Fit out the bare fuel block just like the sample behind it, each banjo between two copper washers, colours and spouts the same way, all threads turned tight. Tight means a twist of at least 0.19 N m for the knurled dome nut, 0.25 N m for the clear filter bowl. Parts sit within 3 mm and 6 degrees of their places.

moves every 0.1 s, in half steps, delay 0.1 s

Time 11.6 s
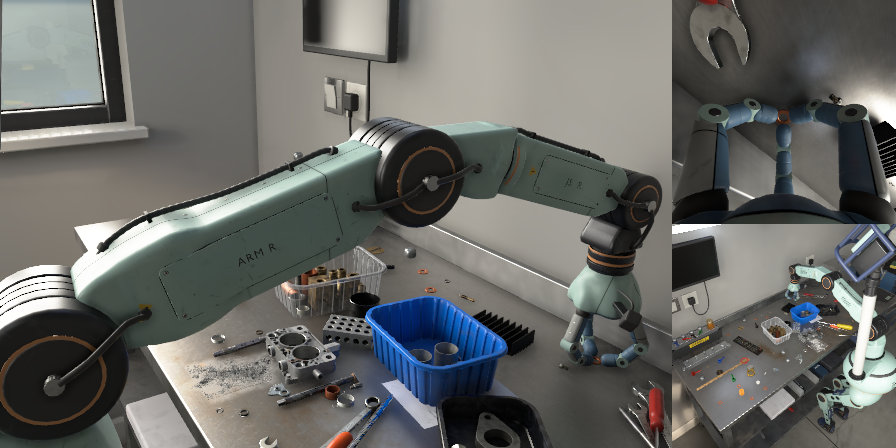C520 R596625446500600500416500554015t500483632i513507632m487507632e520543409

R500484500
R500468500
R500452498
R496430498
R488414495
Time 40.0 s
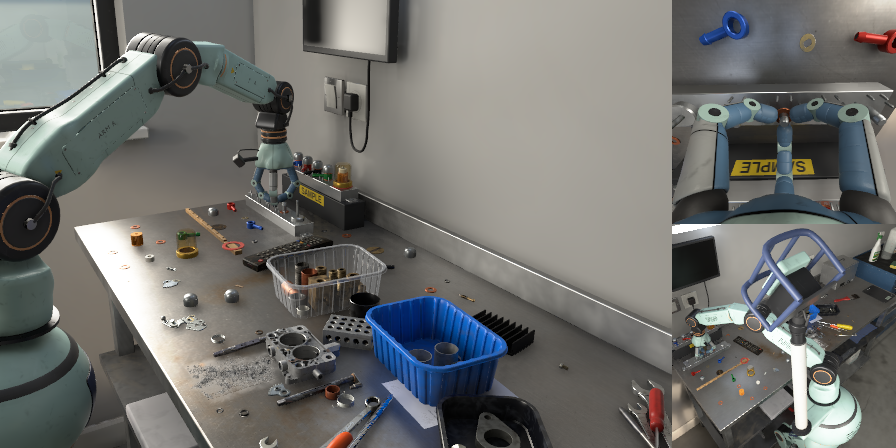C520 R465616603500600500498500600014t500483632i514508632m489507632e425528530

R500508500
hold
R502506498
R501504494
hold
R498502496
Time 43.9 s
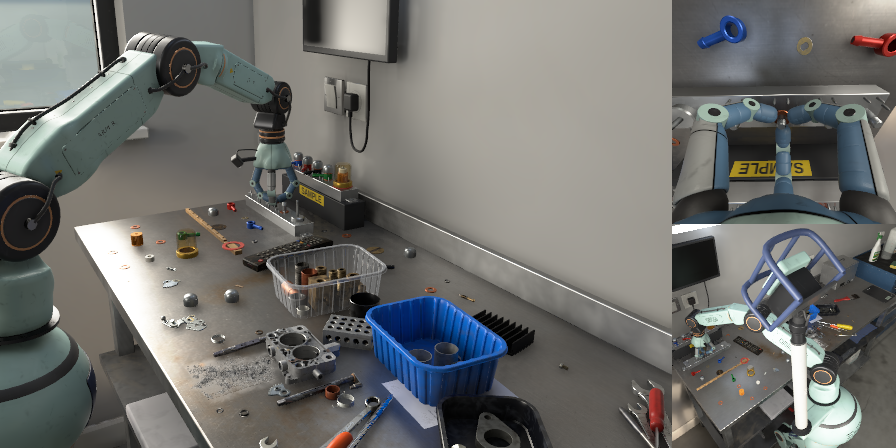C520 R464616603500600500498500600015t500483632i512506631m486507632e425528530

hold
R500508500
R500508502
R500504504
R502504504
R502504504
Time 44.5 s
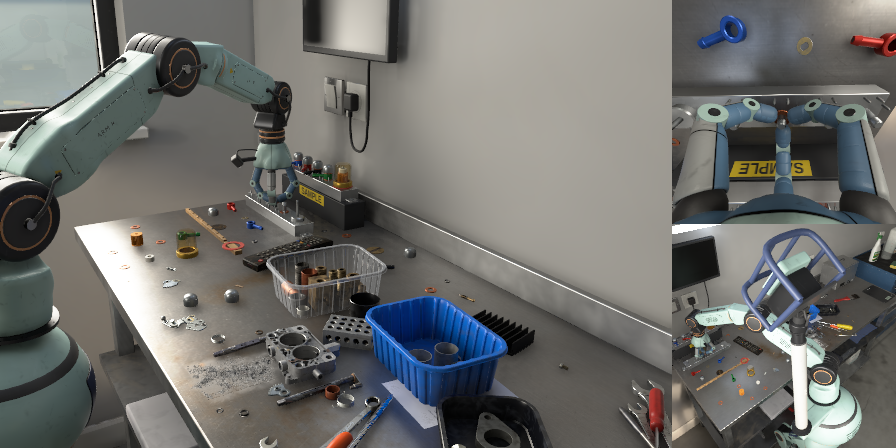C520 R464616603500600500498500600015t500483632i512506631m486507632e425528530

R502502502
hold
R500504500
R500506500
hold
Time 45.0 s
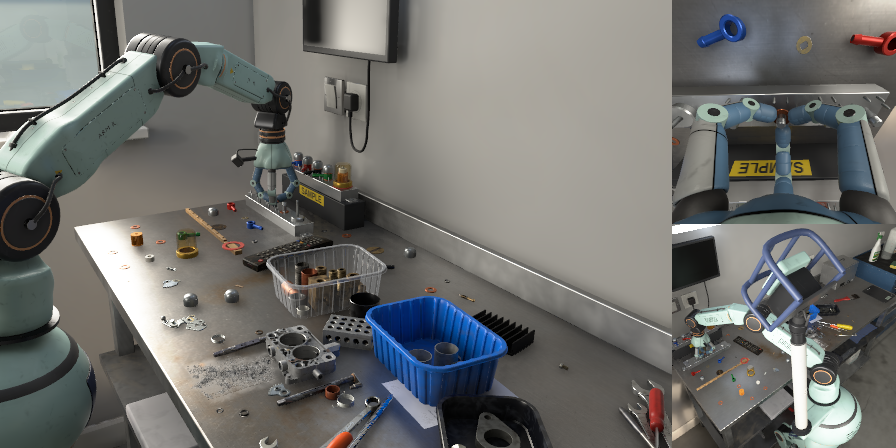C520 R464616604500600500498500600015t500482632i511507632m487506632e425528530

R502508502
R504506502
R506504501
R506504503
R508500501t500503498i498498499m506498497
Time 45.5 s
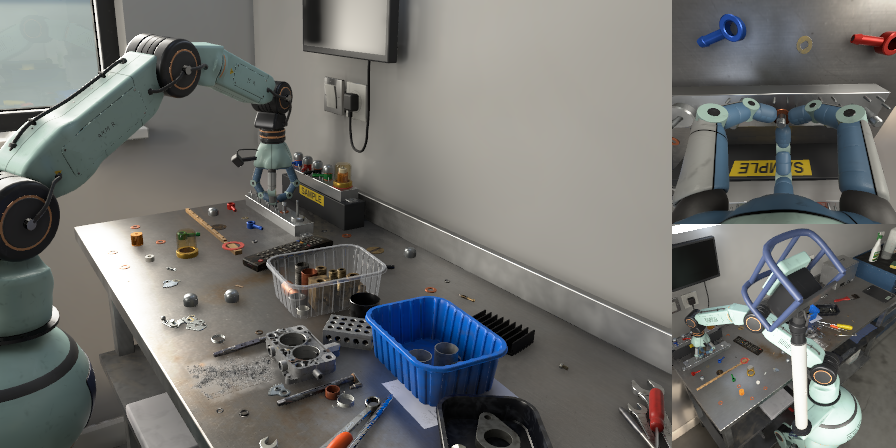C520 R464616604500600500498500600014t500482632i512507632m487506631e425529530

R504502498
R500504498m503499499
R498506498
hold
R500508500i496496497m502499499
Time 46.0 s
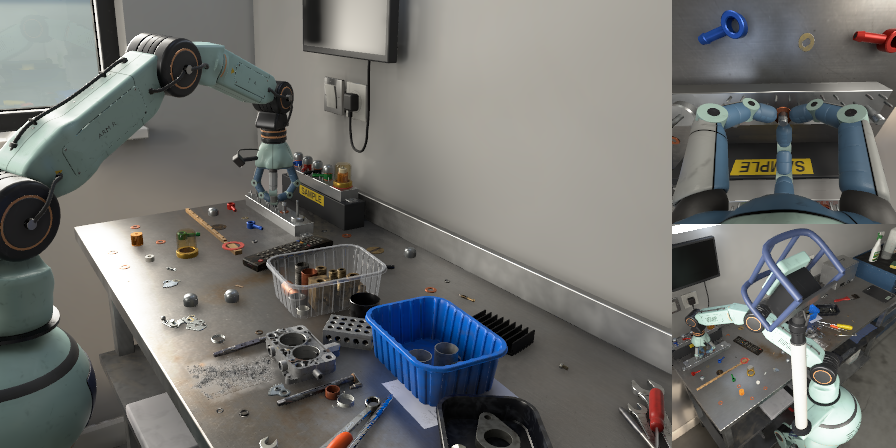C520 R465616603500600500498500600014t500483632i513508633m489506631e425528530

R500506500
R502504496
hold
R500502496
R503500494
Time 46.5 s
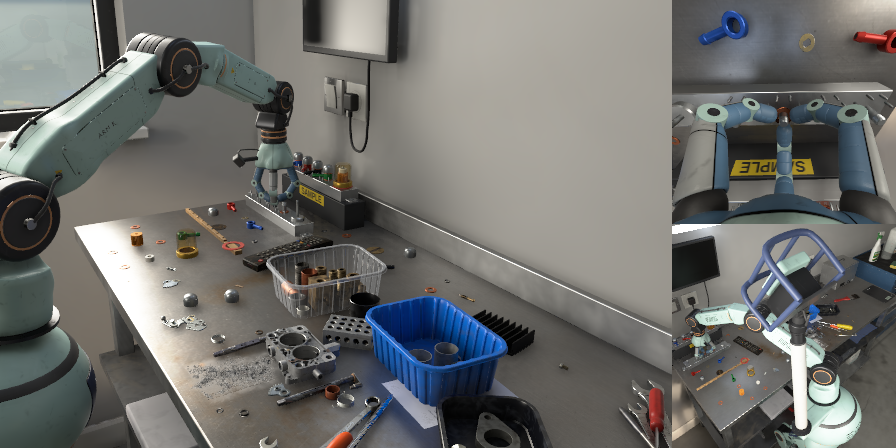C520 R465616603500600500498500600014t500483632i513508633m489507631e425528530

R502502496
R500504500i496494497m501498500
R500506500i496494496
hold
R500508500
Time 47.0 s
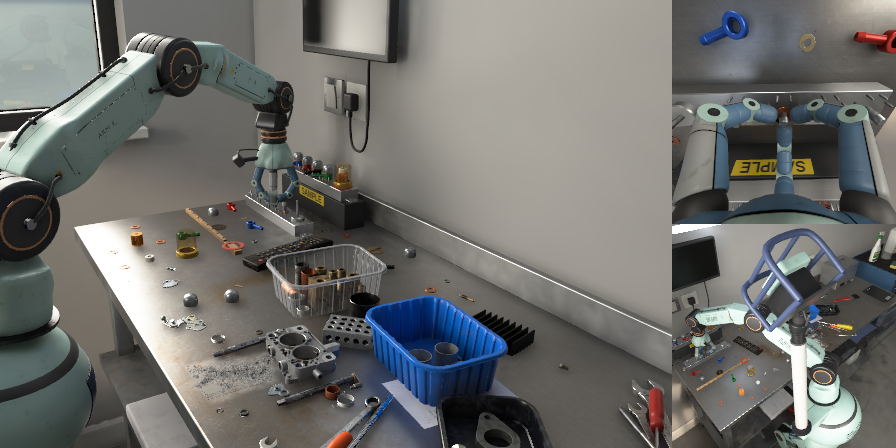C520 R465616603500600500498500600014t500483632i513508633m489507631e425528530

R502508498
R501504494
R501504492
hold
R501502492i496494497m503498498
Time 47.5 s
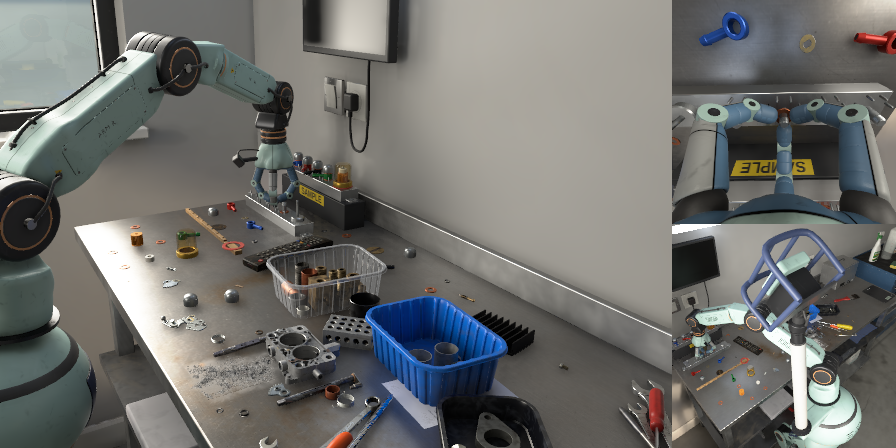C520 R465616603500600501498499600015t500483631i513508632m488507632e425528529

R498502496
R498504498
R500506498i495497497m504497497
R500506498
hold
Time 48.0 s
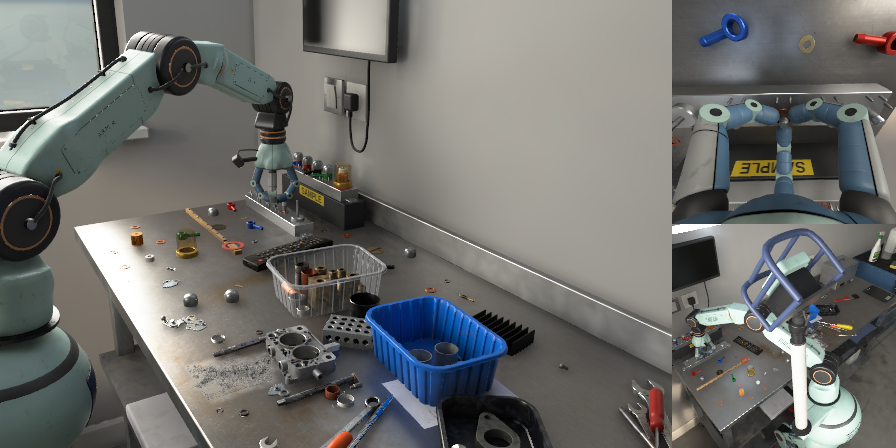C520 R464616603500600501498499600013t500485630i513507632m488507633e425528529

R500506496
R499504494
R498504496
R500504498
R500506500
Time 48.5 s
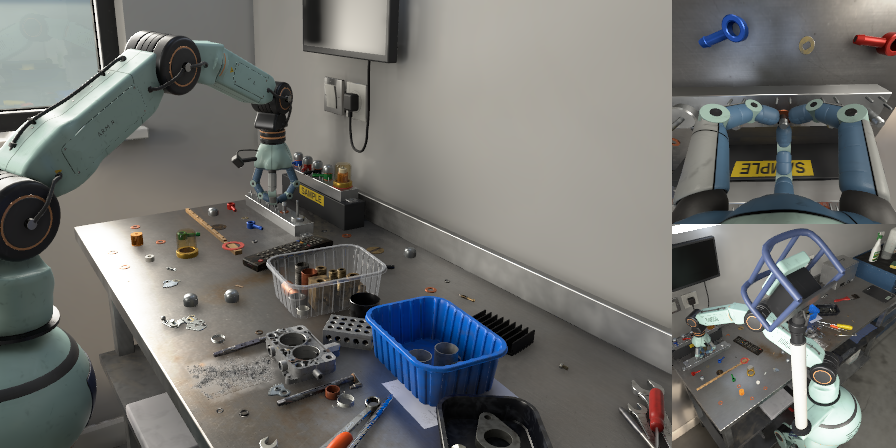C520 R464616603500600501498499600013t500485630i513507631m487507633e425527529

hold
R500508498
hold
R500508498500498502500i496499499
hold
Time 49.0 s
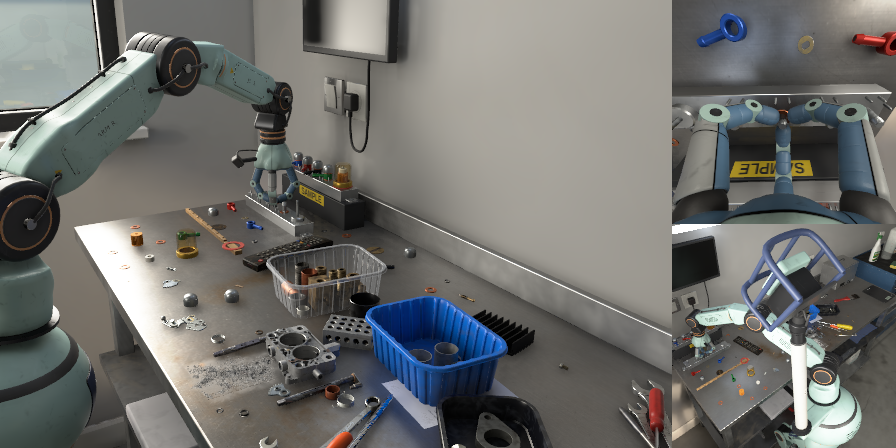C520 R464616603500600501498499600013t500486630i513506631m487506632e425528530

R500508498500500502500
R498504498
hold
R500504498
R502502500
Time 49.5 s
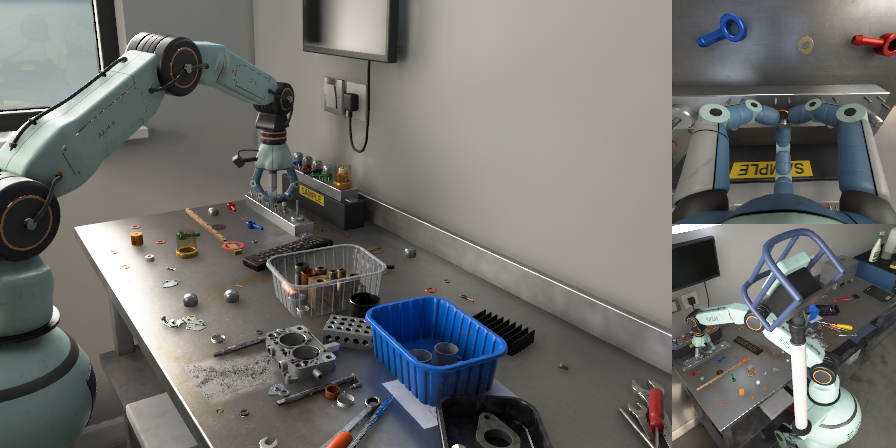C520 R464616603498600501497499600013t500486630i513506631m487506632e426528529

R500502500
R500500498
R502500496
R502502496
R500504498
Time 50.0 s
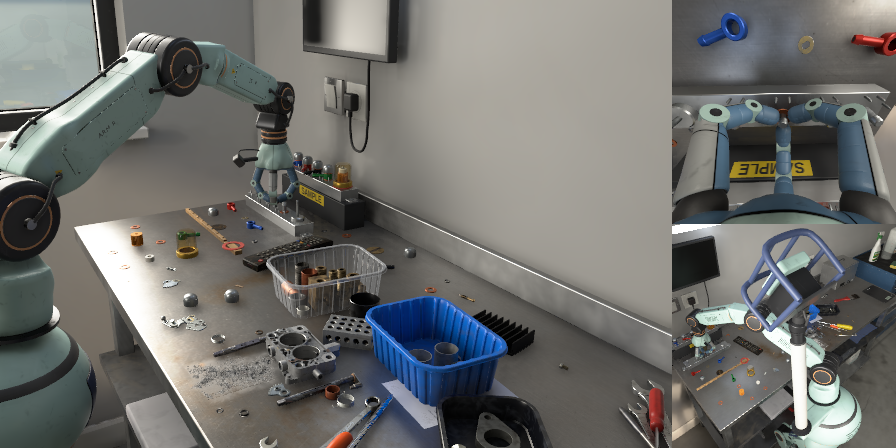C520 R464616603498600501497499600013t500486630i513506632m488507632e426528529

R500506498
R500500500
hold
hold
hold
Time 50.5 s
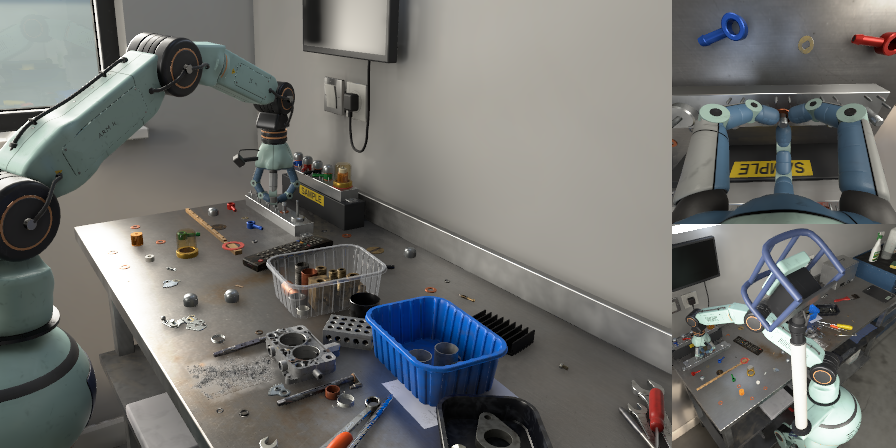C520 R464616603498600501497499600013t500485630i513506632m488506632e426528529

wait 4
Ri496499498m503499498
Rt500497501i500501499m500501499
Rt500495502i503503500m496503500
Rt500495502i504503500m495503500
Rt500496502i505503501m495503501
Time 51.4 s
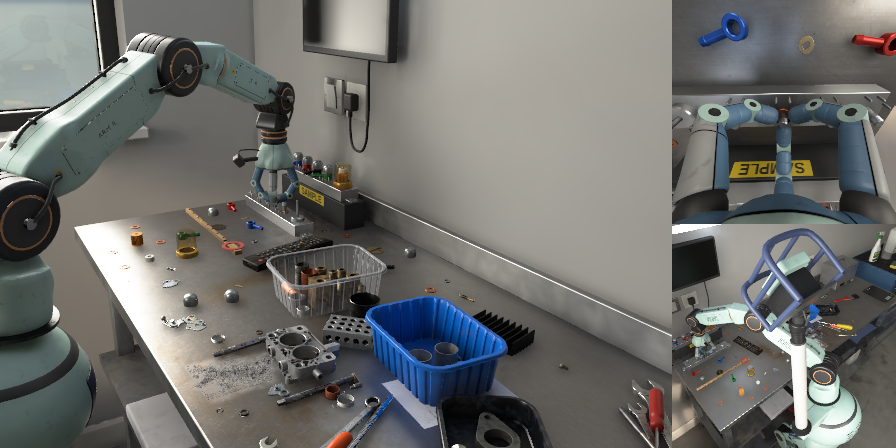C520 R464616603498600501497499600015t500484631i513507631m487507632e426528529

Ri503502501
Rt500497502m499501500
Rt500497502i502501501
Rt500497502
Rt500497502i501501501
Rt500495502i502502501m499501500
R500482498500498498500t500482503i514508502m489507501
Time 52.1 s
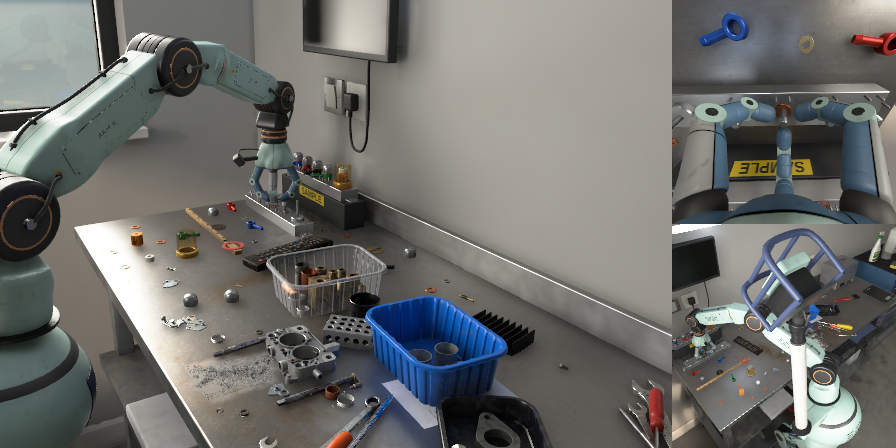C520 R464616603498600501497499600024t500481632i518510632m483510632e426528529

R498452496498496498500t500474508i520512507m485508506
R491444471498482498500t500485505i514508506m487507506
R482464432500460498500t500497502i505503503
R477480405500448498500t500504499
R473490401498446500500t500504499i498499500
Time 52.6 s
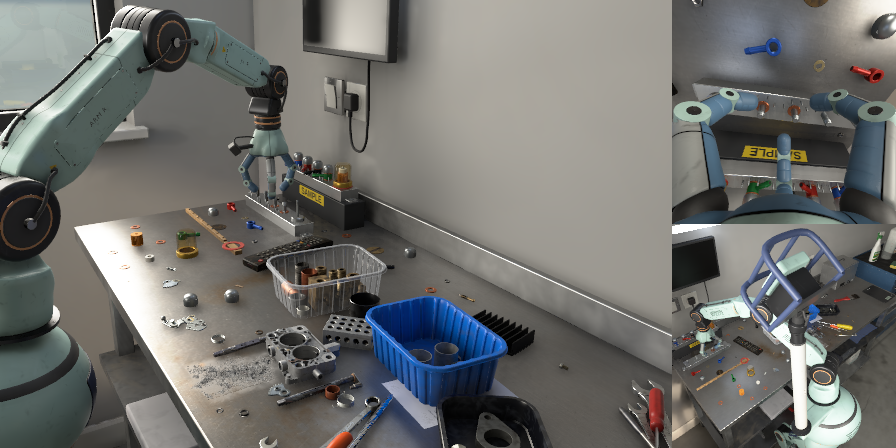C520 R462606593500600501476499597060t500461638i534520638m468518638e423517522

R472496399498444500500i499499500
R473500401498444500500t500500501
R473502401498444500500t500499501
R474506399498444500500
R473516403498444500500
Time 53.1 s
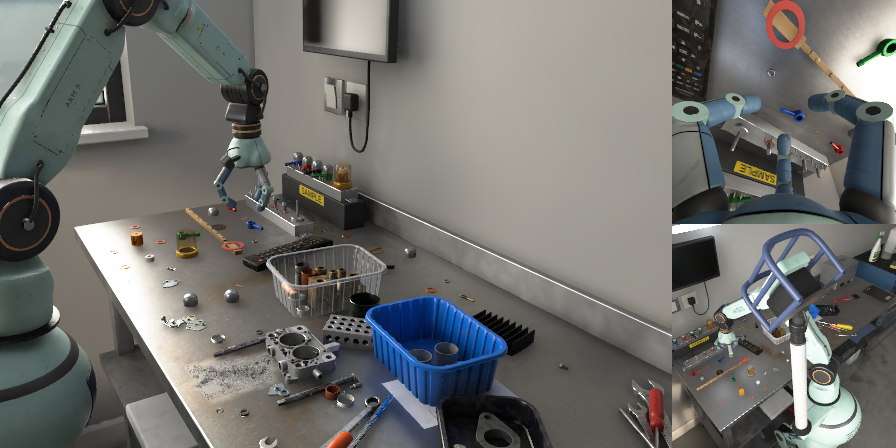C520 R454606566500600501430500571058t500463639i532519638m468518639e416498503

R475530407498444500500
R482544432498456500500
R491556469498476502500
R499546494498490502500
R500522500
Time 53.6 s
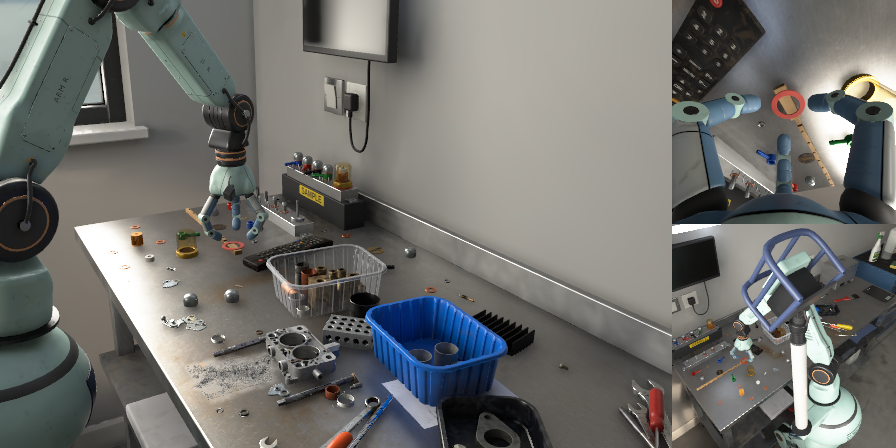C520 R449617548499600501408499540058t500463639i532519638m468518639e414493495

hold
hold
R500502502
R499520506
R497536508
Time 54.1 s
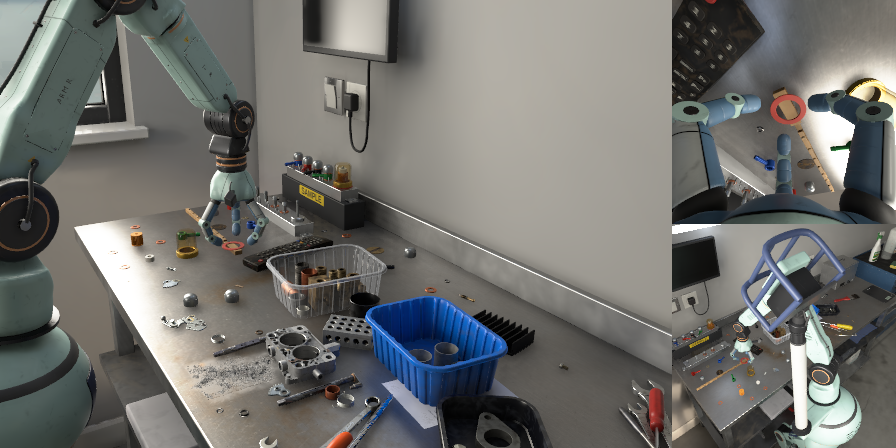C520 R449619548499600500408499539058t500463639i532519638m468518639e415494496

R497526506
hold
hold
Rt500502498i495497494m504498494
R500502500t500505494
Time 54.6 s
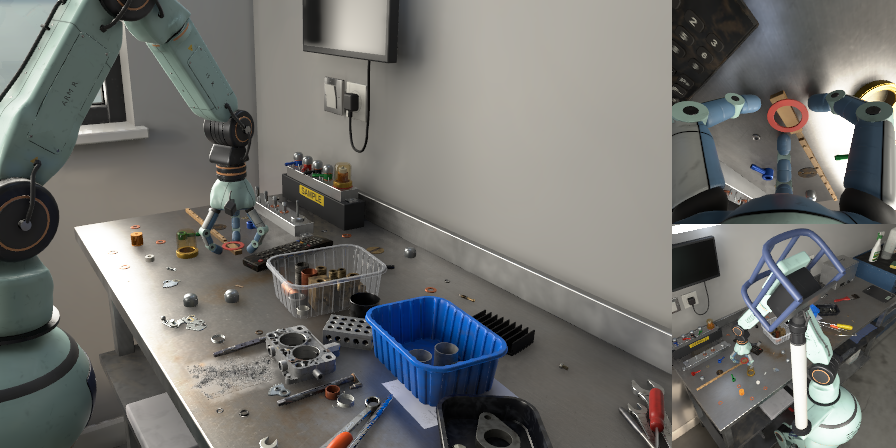C520 R449623549500600500408499539058t500463638i532519638m468518638e417496499

Rm504498495
Ri496498498m504498498
Ri495497500m504497500
Rt500501500m504497500
Rt500502500i496498500m504497500
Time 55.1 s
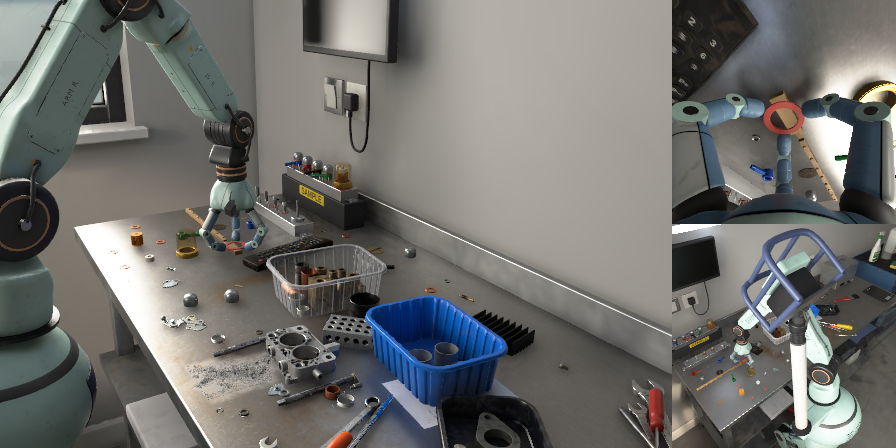C520 R449623549499600500408499539044t500468632i525514633m474515633e417496499

Rt500503500i500501500m500501500
Rt500503500i501501500
Rt500499501i498499499m503499499
Rt500500499i494496497m507496497
Ri493496497
Rt500503498i493497497m507496497
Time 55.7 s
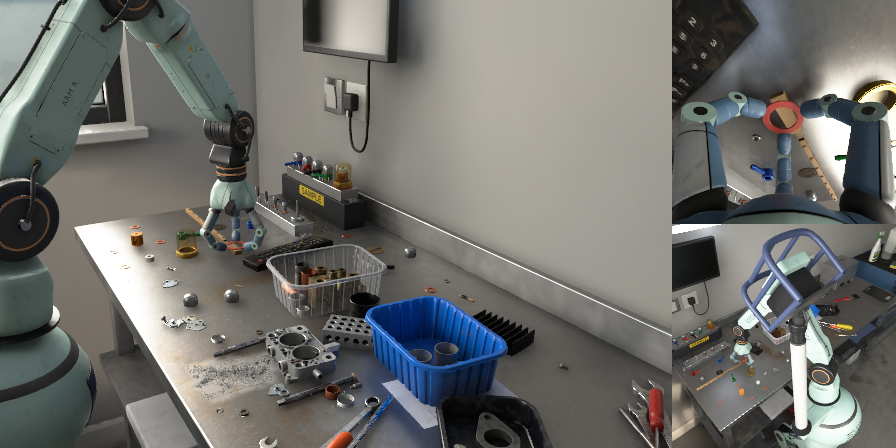C520 R449623549499600500408499539041t500469633i524513632m476514633e417496499

Rt500504499i495498499m505497499
hold
hold
R500496500
R500486500
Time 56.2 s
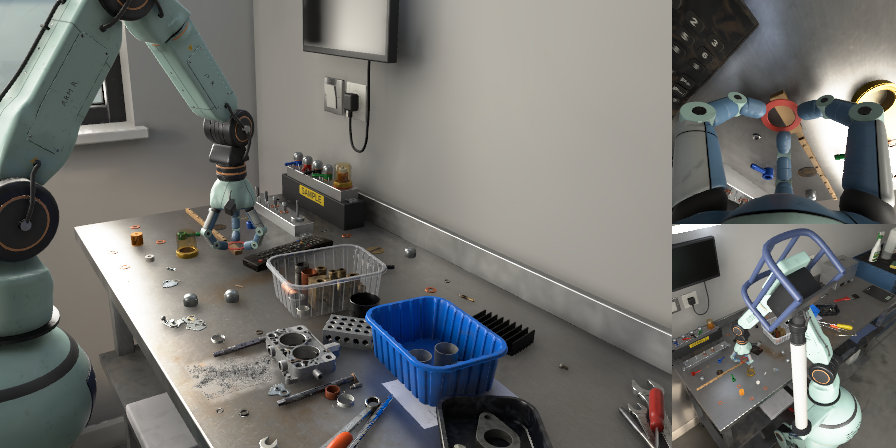C520 R449623549499600500408499539038t500470632i522512632m478512633e417496499

R500466500500506500500
R502450502500514500500
R517436516500532500500
R533432531500552500500
R550448547500560500500
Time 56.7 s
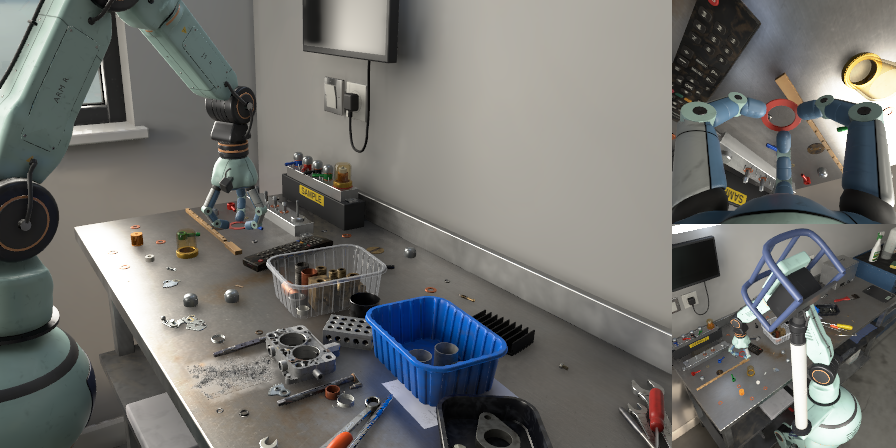C520 R451610551500600501417500555037t500470632i522512632m478512633e414492495

R560466560500564502500
R566484565500564502500
R568496567500562500500
R568500567500562500500m504496497
R566502565500560500500
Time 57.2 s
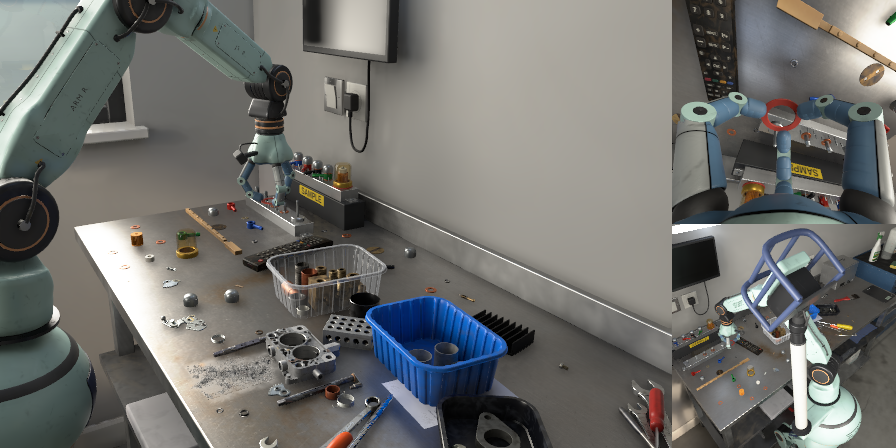C520 R468603568499600500463500593037t500470632i522512632m478512633e421500504

R555508552502550498500
R541512538502536498500
R520508520502520498500
hold
hold
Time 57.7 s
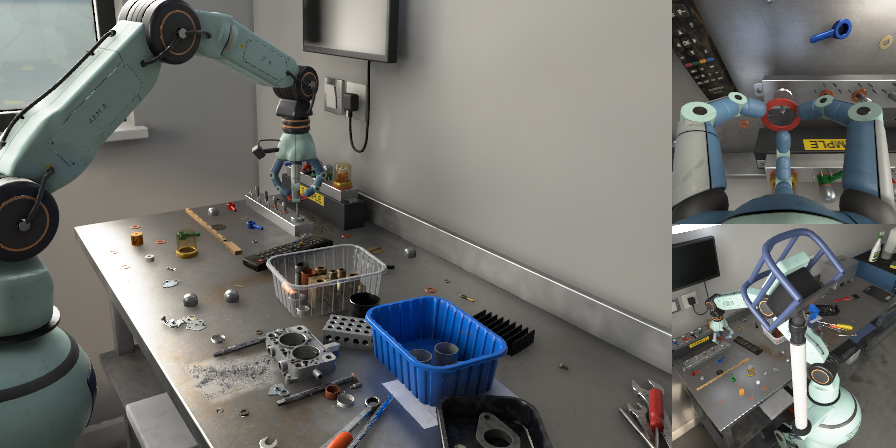C520 R479605579500600500497500600037t500470633i521512632m478512633e429513514

hold
R498520500
R496538500
R498542500t500503498i497497499m503497498
R500536502
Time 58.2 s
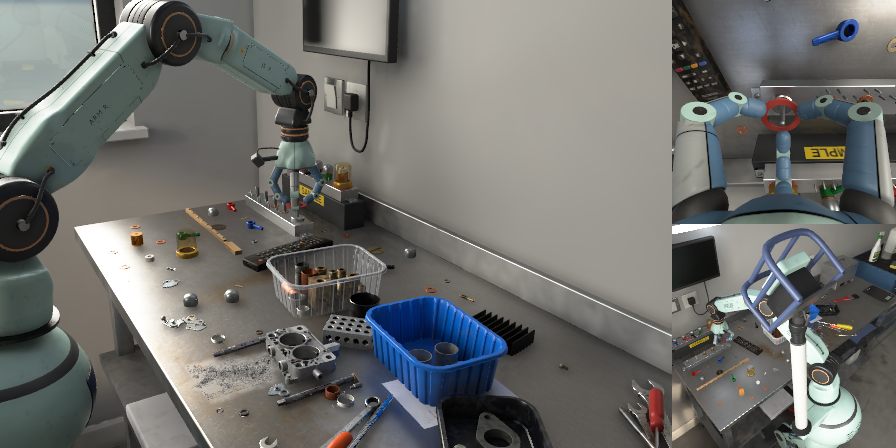C520 R479611579500600500497500600037t500470633i521512632m478512633e430514514

R500522500
hold
hold
R500500500
R500502500
R500504500
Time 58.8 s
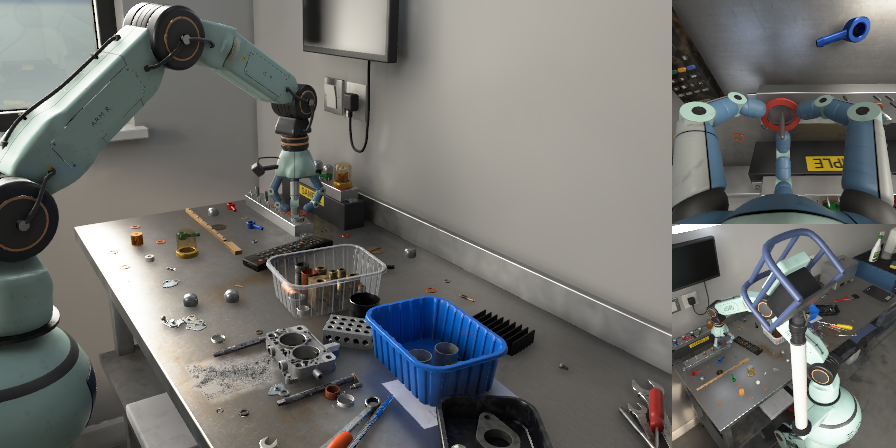C520 R479614579500600501497499600037t500470632i521512633m478511633e430515515

R500508500
R500510500
R500510500
R500508500
R500508500
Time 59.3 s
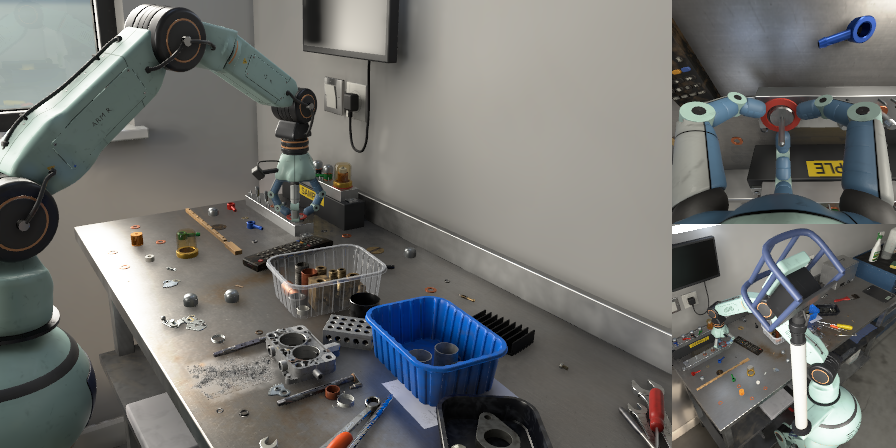C520 R479616579500600501497499600037t500470632i521511633m478511632e431516516

R500508500
R500500500t500503499i498498499m502498500
Rt500501500i499499500m501499500
Rt500499501i501501500m499501500
Rt500499502i502501500m498501500
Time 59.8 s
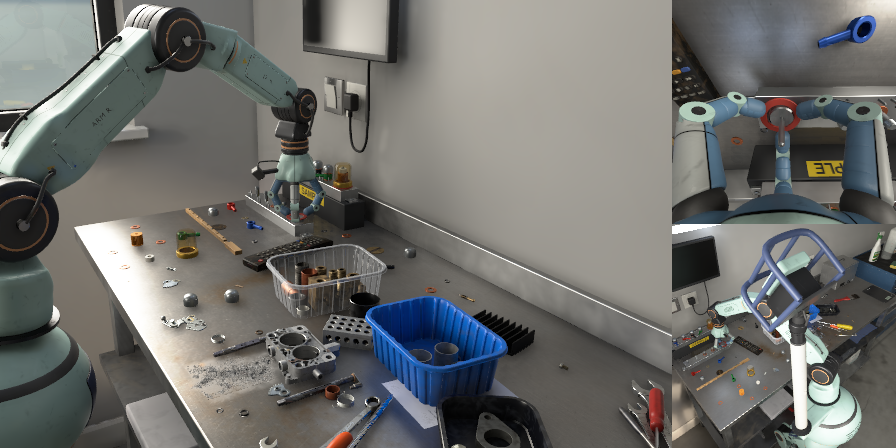C520 R479616579500600501497499600037t500469632i521511632m478511632e431516516

hold
Rt500499501
hold
Rt500501498
Rt500503497
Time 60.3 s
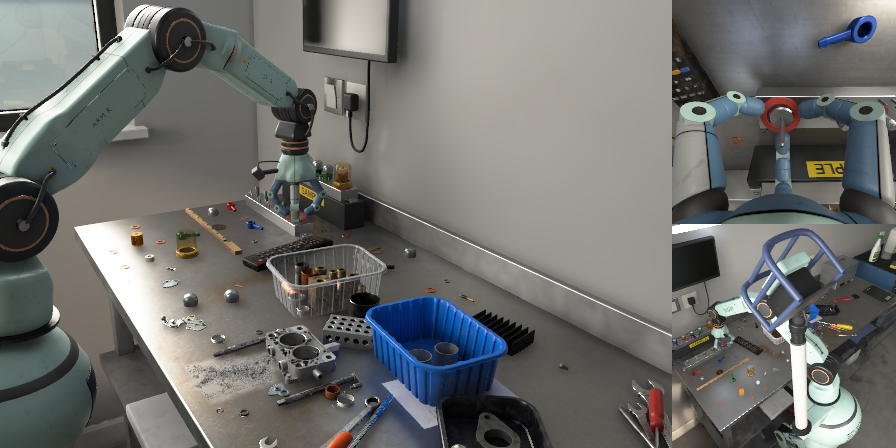C520 R479617579500600501497499600040t500468634i523512632m476512632e431516516

hold
hold
hold
hold
R500464500
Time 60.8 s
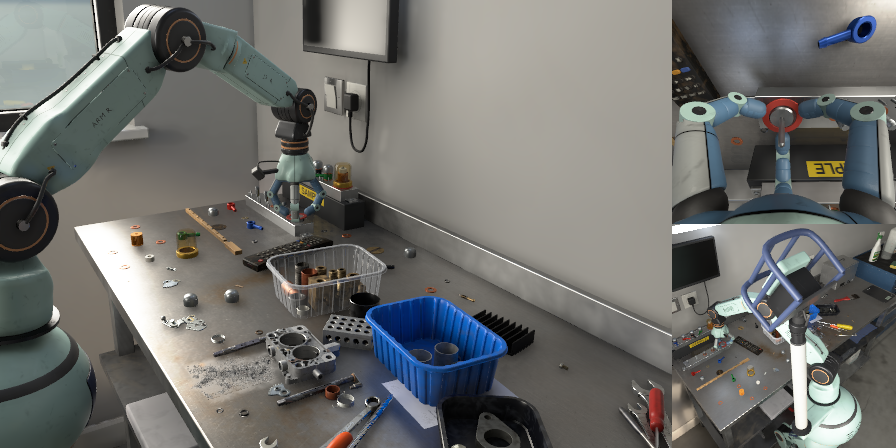C520 R479617579500600501497499600040t500470632i523512632m475512632e431516516

R504430496t500498501i499501500m501501500
R518422476t500502500i494498498m506499499
R539432454t500504499i491496496m509497497
R559452433t500503501i499499501m503499501
R570476422t500501501i501500501m500500501
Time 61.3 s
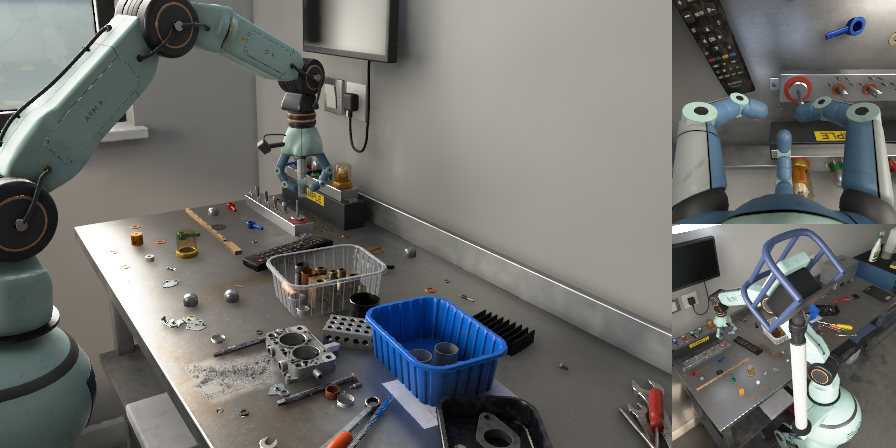C520 R485600572500600501497499600030t500473631i518510630m481511631e430510510

R572492419t500503500i499499500m501499500
R572498417t500501500i501501500m499500500
R575498415t500502501i502501501m499501501
R572498417t500501501m498501501
R572502417
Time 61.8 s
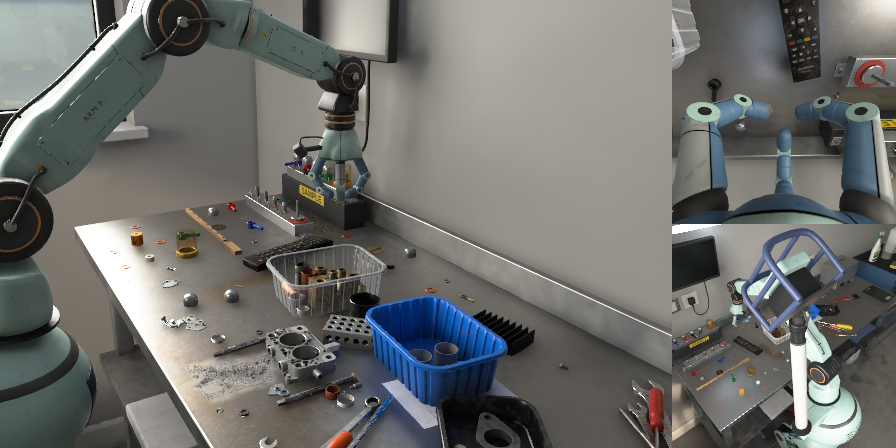C520 R505598549500600501497499600031t500475633i520511632m480511632e437509500

R572502417
R575500415498500498500
R573500415
R570504418
R572508417
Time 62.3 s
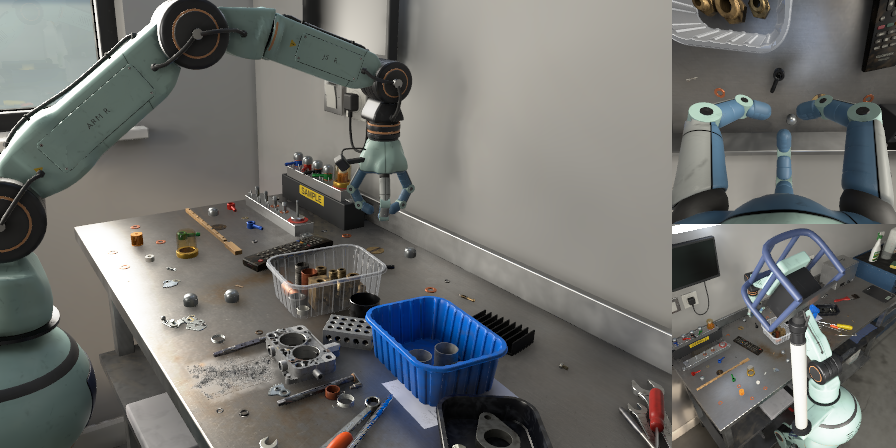C520 R525598526500600501497499600032t500476633i521512633m480512633e446513492

R570522418
R568538424
R554562439
R543580454
R525582472
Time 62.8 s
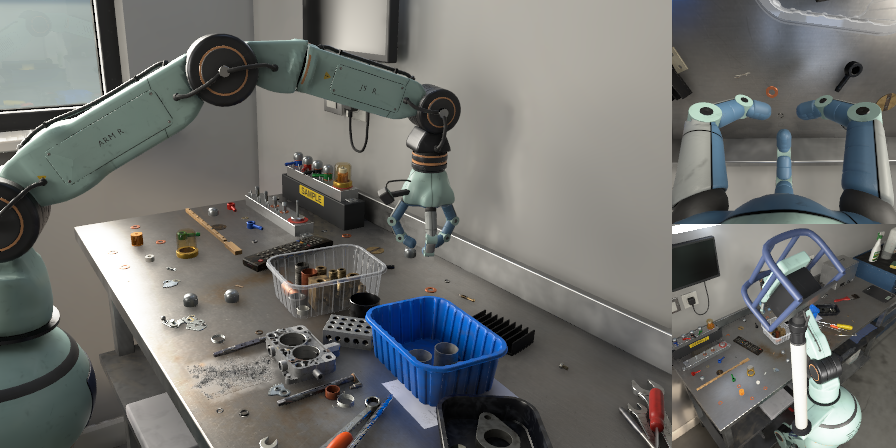C520 R542609506500600501497499600032t500476633i521512633m479512633e459525484

R511572487
R504540496
R500514500
hold
hold
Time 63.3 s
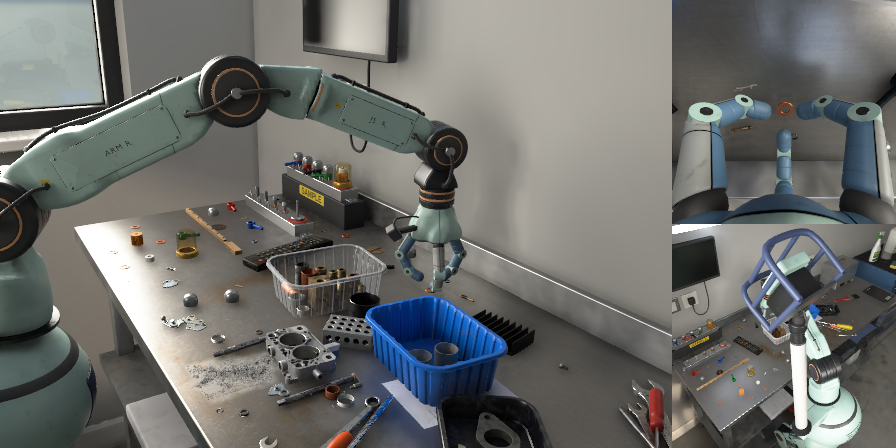C520 R544621503500600501497499600032t500476633i521512633m479512633e463533483

R498518500
R498532502
R500522502
R500506500
hold
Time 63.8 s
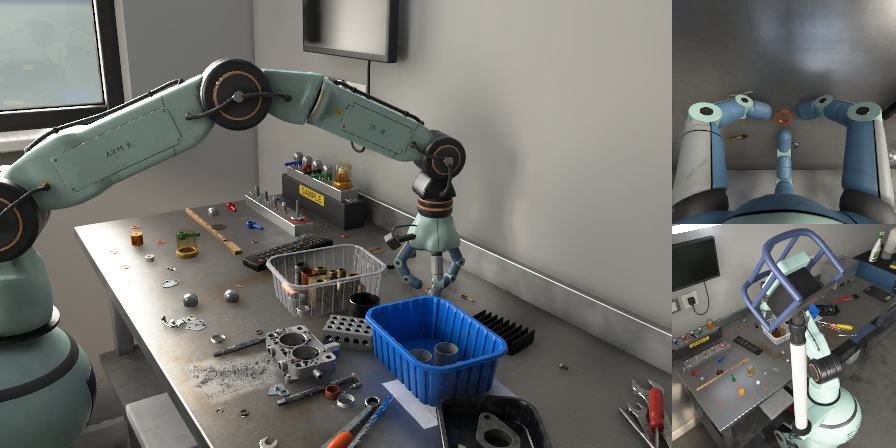C520 R544625503500600501497499600031t500476632i521512632m479512633e464534483

hold
Rt500505500i496498500m504498500
hold
Rm504498500
R500502500t500503500i496498500m504498500
Rt500503501i496498501m504498501
hold
